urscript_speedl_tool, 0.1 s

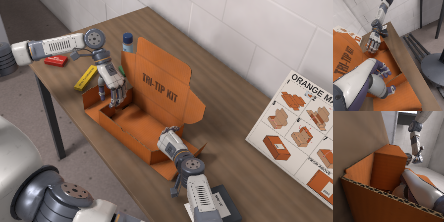R 88 930 737, 27 50 82, -89 -19 41, 0, tips 9 42 122, 21 52 125, 5 54 124, -12 55 123, -28 50 109. L -152 884 861, -13 98 -15, -75 0 66, 32, tips 15 -23 124, 21 -70 126, 4 -70 125, -13 -70 122, -27 -73 109. Base. Camera 1798, 5 73 68, 100 -7 0

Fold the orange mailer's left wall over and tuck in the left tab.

speedl(in_tool([0.000, 0.000, 0.000, 0.00, 0.00, 0.00]), a=5) # right
rq_move(255) # right
set_thumb([0.000, 0.000, 0.000]) # right
set_index([0.000, 0.000, 0.000]) # right
set_middle([0.000, 0.000, 0.000]) # right
set_ring([0.000, 0.000, 0.000]) # right
set_little([0.000, 0.000, 0.000]) # right
speedl(in_tool([-0.035, 0.148, -0.037, -0.01, -0.36, 0.00]), a=5) # left
rq_move(169) # left
set_thumb([0.000, 0.000, 0.000]) # left
set_index([0.000, 0.000, 0.000]) # left
set_middle([0.000, 0.000, 0.000]) # left
set_ring([0.000, 0.000, 0.000]) # left
set_little([0.000, 0.000, 0.000]) # left
set_base([0.000, 0.000, 0.00])
